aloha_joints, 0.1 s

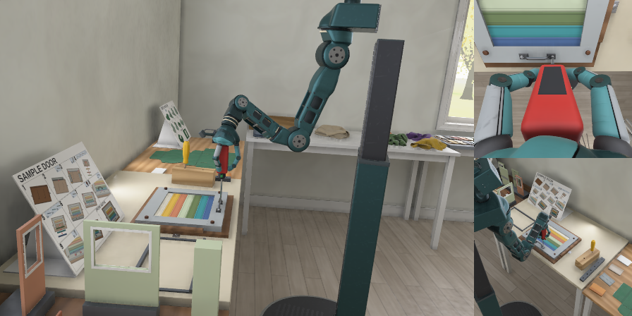R joints -22 12 113 30 -96 138, 414 196 976, 2 0 -100, -26 -96 0, 36, tips 0 -31 151, 25 14 152, -17 10 151. Torso joints 778. Base. Camera -37 1610 1379, 27 -93 -24, -96 -29 7
[-0.392, 0.202, 1.975, 0.527, -1.672, 2.414, 0.24, 0.000, -0.031, 0.151, 0.025, 0.014, 0.152, -0.017, 0.010, 0.151, 0.778, 0.000, 0.000, 0.000]

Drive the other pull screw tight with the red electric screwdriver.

[-0.389, 0.198, 1.953, 0.530, -1.660, 2.405, 0.15, 0.000, 0.000, 0.135, -0.012, -0.007, 0.126, 0.013, -0.005, 0.132, 0.777, 0.000, 0.000, 0.000]
